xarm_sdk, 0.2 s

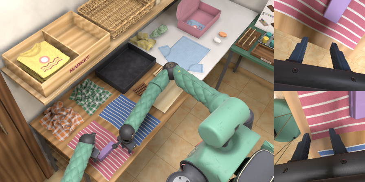R 509 135 864, 0 1 -100, 100 4 0, 41. L 607 333 899, 0 0 -100, -96 -29 0, 49. Base. Camera -25 700 2474, 39 -46 -80, -73 -68 4
right.set_servo_cartesian([508.5, 134.6, 864.1, 180.0, -0.4, 92.2])
right.set_gripper_position(319)
left.set_servo_cartesian([606.9, 332.8, 899.2, -179.8, -0.3, -73.3])
left.set_gripper_position(379)
base.move(0.0, 0.0, 0.0)

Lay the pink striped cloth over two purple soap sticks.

right.set_servo_cartesian([504.2, 132.7, 860.8, 180.0, -0.4, 92.2])
left.set_servo_cartesian([558.0, 321.4, 886.7, -179.9, -0.4, -80.3])
left.set_gripper_position(325)
